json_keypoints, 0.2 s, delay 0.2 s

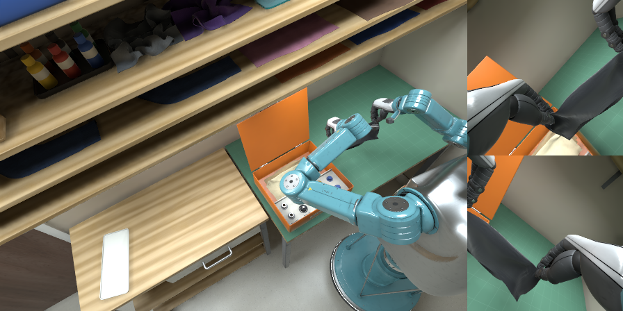R 465 -85 253, 1 0 -100, 100 -2 1, 0, tips 16 41 125, 21 54 126, 4 51 126. L 466 112 253, 1 0 -100, -100 1 -1, 0, tips 13 -39 126, 20 -53 126, 3 -53 128. Base. Camera -51 600 1178, 56 -7 -83, -35 -92 -16
{"right": {"points": [464.0, -85.6, 372.8, 454.8, -85.1, 252.7, 474.8, -85.5, 252.9], "thumb": [16.2, 40.8, 124.8], "index": [20.7, 54.2, 126.2], "middle": [3.8, 51.5, 125.6]}, "left": {"points": [465.0, 112.4, 372.7, 455.7, 112.1, 252.7, 475.7, 111.8, 252.8], "thumb": [13.4, -39.1, 126.1], "index": [20.2, -52.6, 126.3], "middle": [3.4, -53.0, 127.5]}, "base": [0.0, 0.0, 0.000]}

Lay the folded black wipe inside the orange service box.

{"right": {"points": [464.1, -85.5, 372.9, 454.9, -85.0, 252.8, 474.9, -85.3, 252.9], "thumb": [16.5, 56.2, 119.2], "index": [20.0, 43.6, 122.3], "middle": [3.9, 46.2, 123.5]}, "left": {"points": [465.3, 112.2, 372.6, 455.9, 112.0, 252.5, 475.9, 111.7, 252.6], "thumb": [16.1, -59.5, 119.6], "index": [19.6, -38.4, 120.9], "middle": [4.4, -43.6, 123.0]}, "base": [-5.5, 113.5, 0.084]}
